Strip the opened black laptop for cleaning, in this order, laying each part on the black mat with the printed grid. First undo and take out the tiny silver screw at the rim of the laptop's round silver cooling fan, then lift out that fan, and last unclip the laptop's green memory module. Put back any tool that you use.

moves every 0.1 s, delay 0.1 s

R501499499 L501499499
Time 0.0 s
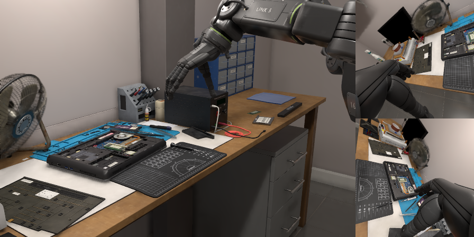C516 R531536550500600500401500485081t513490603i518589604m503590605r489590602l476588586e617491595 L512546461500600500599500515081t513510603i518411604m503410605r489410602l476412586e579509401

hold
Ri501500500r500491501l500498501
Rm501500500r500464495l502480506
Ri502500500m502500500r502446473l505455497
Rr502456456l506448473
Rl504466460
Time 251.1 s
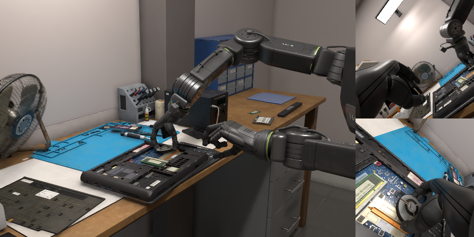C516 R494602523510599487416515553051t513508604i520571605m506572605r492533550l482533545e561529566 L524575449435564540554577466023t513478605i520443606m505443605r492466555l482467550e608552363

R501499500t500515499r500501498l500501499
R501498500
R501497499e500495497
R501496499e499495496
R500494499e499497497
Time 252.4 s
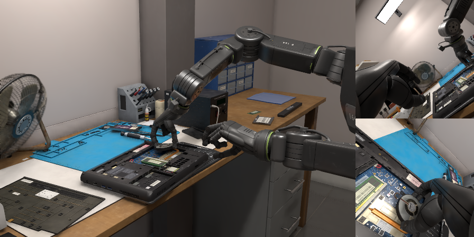C516 R494599522510599487417516553051t513507605i520571605m506572605r492534548l482534543e562528566 L524575449435564540555577466023t513478605i520443606m505443605r492466555l482467550e608552363

R518481504506499508500
R527488507505498507500
R533496510504498506500i500494500r500501499l500501499e514492519
R535500511504498505500e515494520
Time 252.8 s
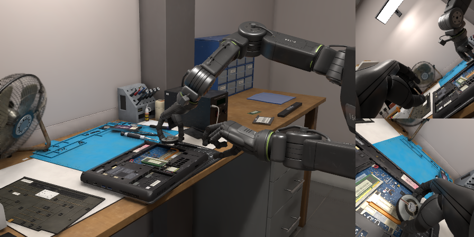C516 R501594524501600493415505552051t513507605i520571605m506572605r492534547l482535543e566524572 L524575449435564540554577466023t513478605i520443606m505443605r492466555l482467550e608552363

R534501511504498505500e514495518
R534502510504498505500
R534502510503499504500
R533503510503499504500
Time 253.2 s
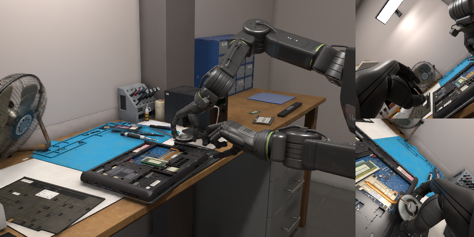C516 R511595528496600497414498550051t513507605i520571605m506572605r492535547l481535542e569522577 L524575449435564540554577466023t513478605i520443606m505443605r492466555l482467550e608552363

R529506509503499503500
R523510507502499502500
R516511505
R511510504
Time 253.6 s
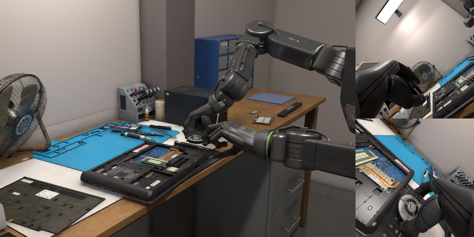C516 R519597531492600500413493549051t513507605i520571605m506572605r492535547l481535542e573524582 L524575449435564540554577466023t513478605i520443606m505443605r492466555l482467550e608552363

R507506503
hold
hold
hold
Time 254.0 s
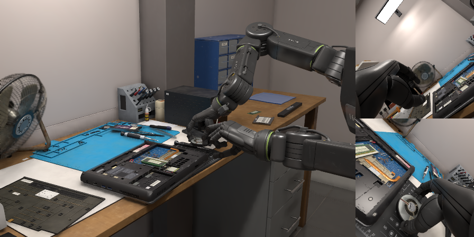C516 R521599532492600500413493549051t513507605i520571605m506572605r492535547l481535542e574525583 L524575449435564540554577466023t513478605i520443606m505443605r492466555l482467550e608552363

hold
R502503501499497499500
R503507501499495498500e502502503
R504512501499495498500e501504503
R503514501e498504499
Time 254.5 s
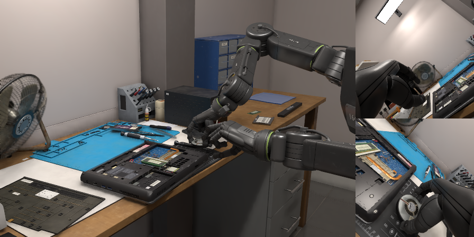C516 R522601532494600499411495546051t513507605i520571605m506572605r492535547l481535542e574526584 L524575449435564540554577466023t513478605i520443606m505443605r492466555l482467550e608552363

R502514501
R501512500
R500509500
R500507500
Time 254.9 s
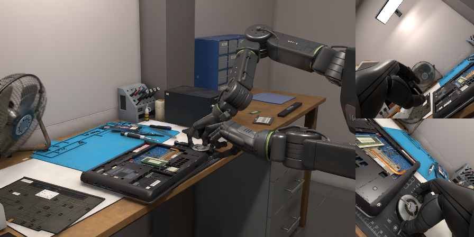C516 R522605532494600499411496545051t513507605i520571605m506572605r492535547l481535542e574527584 L524575449435564540555577466023t513478605i520443606m505443605r492466555l482467550e608552363

R501504500
R501503500
hold
R501500500
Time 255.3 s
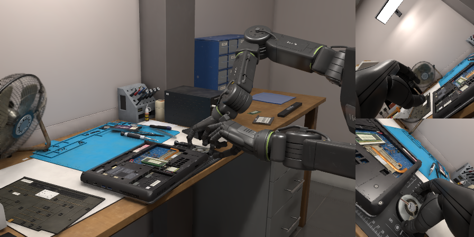C516 R522607532494600499411496545051t513507605i520571605m506572605r492535547l481535542e573528584 L524575449435564540554577466023t513478605i520443606m505443605r492466555l482467550e608552363

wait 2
Rt500508500i500497500m500496500
R501500500t500501500i500499500m500499500
Rt500499500i500501500m500501500
Rt500499500i500502500m500502500
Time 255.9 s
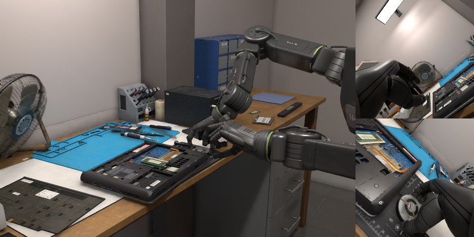C516 R522607532494600498411496545052t513507605i520571605m506572605r492535547l481535542e573528584 L524575449435564540554577466023t513478605i520443606m505443605r492466555l482467550e608552363

Rt500498500i500503500m500502500
Rt500498500i500503500m500503500
Rt500498500m500502500
Rm500501500r500500503l500499501
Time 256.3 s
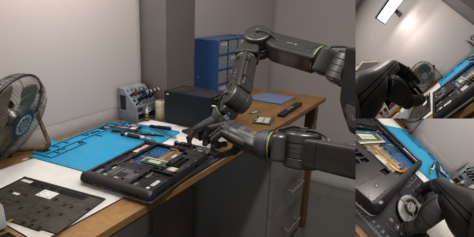C516 R522607532494600498411496545058t513504605i520575605m506575605r492535547l481535542e573528583 L524575449435564540554577466023t513478605i520443606m505443605r492466555l482467550e608552363

Rr500499503l501498504
Rr500499506l500499503
Rr500500504l501499505
Rr500500503
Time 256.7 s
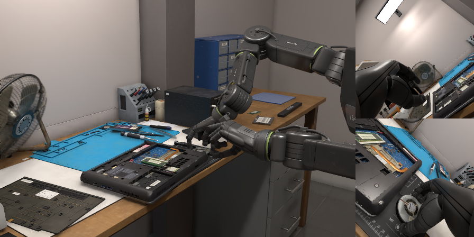C516 R522607532494600498411496545059t513503605i520575605m506575605r492534551l482534546e573528583 L524575449435564540554577466023t513478605i520443606m505443605r492466555l482467550e608552363

Rr500500502l500499503
hold
Rr500500502l500500501
hold
R501498500
R501494500l500500501
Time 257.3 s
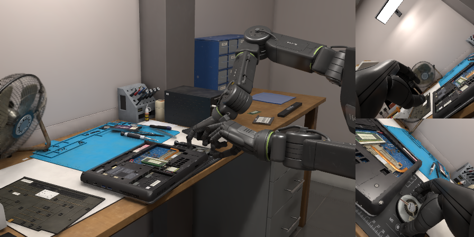C516 R522607532494600498411496545060t513503605i520575605m506575605r492534555l482533549e573528583 L524575449435564540554577466023t513478605i520443606m505443605r492466555l482467550e608552363

R501487500
R501476500
R500467499500498500500e509485504
R494466495500493500500
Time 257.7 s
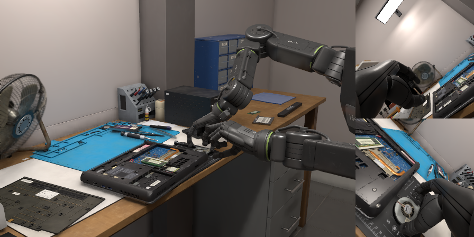C516 R522603532494600498411495545060t513503605i520575605m506575605r492534555l482533550e574527584 L524575449435564540554577466023t513478605i520443606m505443605r492466555l482467550e608552363

R488471491501486500500
R483481487501481499500
R481490486501478499500e499507502
R480495485501477500500e497513502
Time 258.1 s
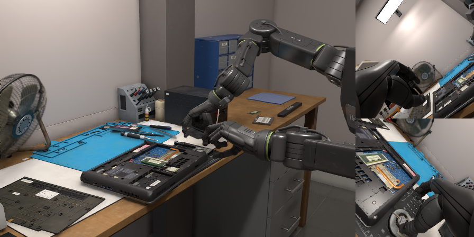C516 R518594529495600498405496530060t513503605i520575605m506575605r492534555l482533550e576523585 L524575449435564540554577466023t513478605i520443606m505443605r492466555l482467550e608552363

R480498486500478500500e496516502
R480499486500478500500
R480499486500477500500
R480499486500477501500
